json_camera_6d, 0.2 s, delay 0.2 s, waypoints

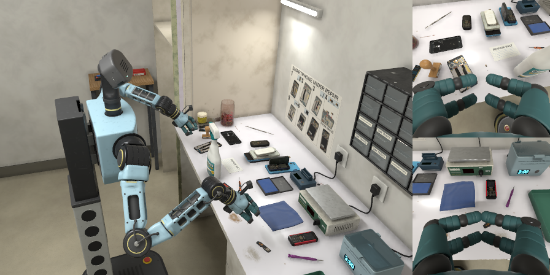R 183 277 1390, 72 47 51, 28 48 -83, 0, tips 19 -6 109, 19 7 109, -19 7 109, -19 -6 108. L -54 -32 1929, 70 59 41, 8 50 -86, 12, tips 19 14 109, 19 -14 109, -19 -14 109, -19 14 109. Base. Camera 1087, 0 -87 -50
{"right": {"position": [0.183, 0.277, 1.390], "rotation": [0.638, -0.740, -0.214, 0.280, 0.481, -0.831], "gripper": 0.000, "thumb": [0.019, -0.006, 0.109], "index": [0.019, 0.007, 0.109], "middle": [-0.019, 0.007, 0.109], "ring": [-0.019, -0.006, 0.108]}, "left": {"position": [-0.054, -0.032, 1.929], "rotation": [0.714, -0.632, -0.302, 0.079, 0.501, -0.862], "gripper": 0.012, "thumb": [0.019, 0.014, 0.109], "index": [0.019, -0.014, 0.109], "middle": [-0.019, -0.014, 0.109], "ring": [-0.019, 0.014, 0.109]}, "base": [0.000, 0.000, 0.000]}

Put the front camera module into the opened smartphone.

{"right": {"position": [0.183, 0.276, 1.391], "rotation": [0.640, -0.737, -0.217, 0.278, 0.486, -0.828], "gripper": 0.000, "thumb": [0.019, -0.005, 0.108], "index": [0.019, 0.005, 0.107], "middle": [-0.019, 0.006, 0.108], "ring": [-0.019, -0.005, 0.107]}, "left": {"position": [-0.055, -0.032, 1.930], "rotation": [0.715, -0.631, -0.300, 0.081, 0.501, -0.862], "gripper": 0.012, "thumb": [0.019, 0.014, 0.109], "index": [0.019, -0.014, 0.109], "middle": [-0.019, -0.014, 0.109], "ring": [-0.019, 0.014, 0.109]}, "base": [-0.017, 0.008, -0.066]}
